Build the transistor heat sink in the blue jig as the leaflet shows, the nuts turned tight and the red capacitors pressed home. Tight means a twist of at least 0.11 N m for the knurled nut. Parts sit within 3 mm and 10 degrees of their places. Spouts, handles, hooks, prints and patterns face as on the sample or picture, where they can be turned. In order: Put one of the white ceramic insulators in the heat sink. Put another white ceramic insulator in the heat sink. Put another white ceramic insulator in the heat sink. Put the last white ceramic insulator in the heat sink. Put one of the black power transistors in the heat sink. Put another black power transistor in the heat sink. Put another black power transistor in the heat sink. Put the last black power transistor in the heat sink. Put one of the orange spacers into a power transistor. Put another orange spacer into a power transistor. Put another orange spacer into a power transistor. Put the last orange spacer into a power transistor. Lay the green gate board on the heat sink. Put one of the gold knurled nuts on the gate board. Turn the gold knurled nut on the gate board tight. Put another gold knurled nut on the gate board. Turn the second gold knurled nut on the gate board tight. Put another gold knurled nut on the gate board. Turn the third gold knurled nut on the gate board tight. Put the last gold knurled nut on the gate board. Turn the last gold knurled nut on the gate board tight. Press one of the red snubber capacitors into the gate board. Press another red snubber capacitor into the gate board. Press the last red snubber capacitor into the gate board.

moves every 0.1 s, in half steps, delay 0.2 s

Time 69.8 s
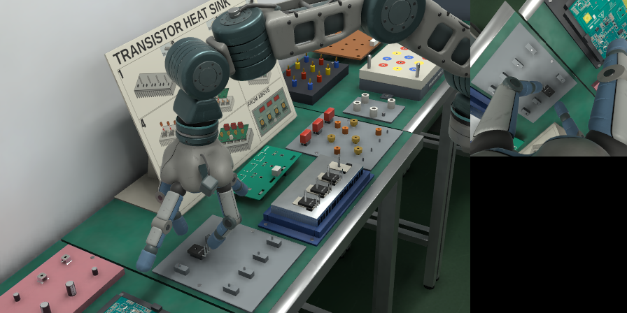C531 R477650448491599493416496554040t500471658i624500638m500529657r376500638e548576480

R500530502
R500528502
R500524500
R500516500
R500508500
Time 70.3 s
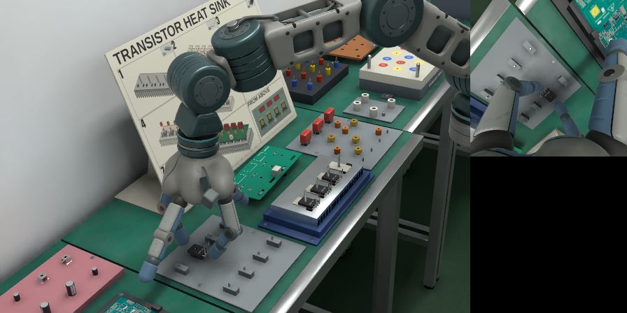C531 R477656448491599493416496554040t500471658i624500638m500529657r376500638e548578480

hold
hold
Rt500505500m500495500
hold
Rt500505500m500495500
Rt500506500m500495500
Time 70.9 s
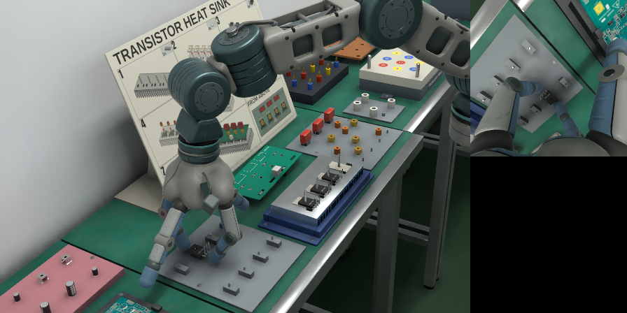C531 R477657448491599493416496554035t500473658i624500638m500527657r376500638e547578480

Rt500501500m500499500
Rt500502498i498500502m500496498r501500501
Rt500502498i495500504m500495497r503500503
Rt500504499i495500504m500494498r504500504
Ri496500504
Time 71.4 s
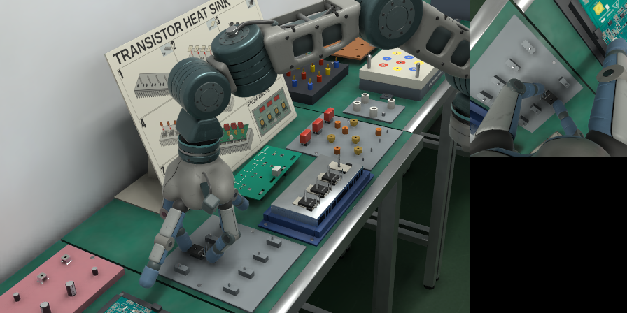C531 R476657448491599493416496554030t500476657i623500639m500525658r377500639e547578480

Ri495500504r503500502
hold
Rt500505498i498500502m500492497r502500502
R500492500t500506497i496500503m500490496r507500505
R502480502i495500504
